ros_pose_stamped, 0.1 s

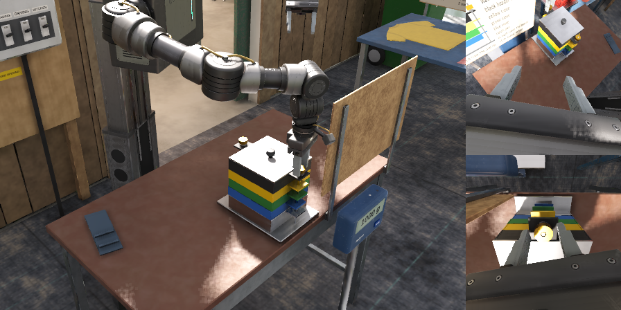R 624 -248 226, 1 -1 -100, -17 -99 0, 45. L 487 210 479, 20 -67 -71, -96 -28 0, 71. Base. Camera 852 -1424 1049, -29 78 -55, 93 36 1
right_pose: {position: {x: 0.6236, y: -0.2481, z: 0.2264}, orientation: {x: 0.996, y: -0.085, z: 0.004, w: 0.002}}
right_gripper: {position: 0.0446}
left_pose: {position: {x: 0.4871, y: 0.2098, z: 0.4792}, orientation: {x: 0.740, y: -0.555, z: 0.304, w: 0.227}}
left_gripper: {position: 0.0710}
base: {forward: 0.0000, left: 0.0000, turn_left: 0.000}

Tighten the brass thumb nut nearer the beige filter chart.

right_pose: {position: {x: 0.6237, y: -0.2481, z: 0.2262}, orientation: {x: 0.983, y: 0.184, z: 0.009, w: 0.001}}
left_pose: {position: {x: 0.4873, y: 0.2098, z: 0.4792}, orientation: {x: 0.740, y: -0.555, z: 0.305, w: 0.227}}
base: {forward: 0.0000, left: 0.0000, turn_left: 0.001}
